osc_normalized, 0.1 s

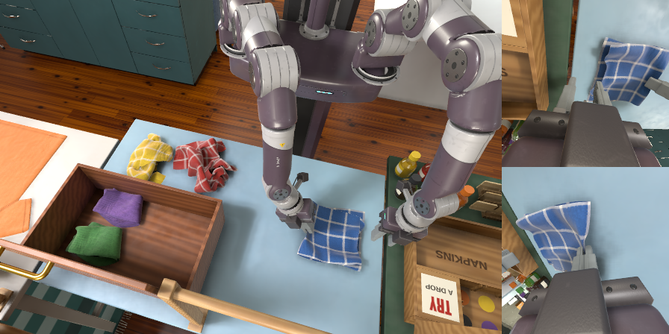R 438 119 821, 1 50 -87, 0 -87 -50, 3. L 436 312 877, 1 -10 -100, 0 -100 10, 36. Base. Camera 810 39 1657, -53 -14 -84, -27 96 1

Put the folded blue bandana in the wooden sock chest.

[0.001, -0.002, 0.067, -0.017, -0.004, 0.001, 0.98, 0.000, 0.000, 0.000, 0.000, 0.000, 0.000, 0.24, 0.000, 0.000, 0.000]
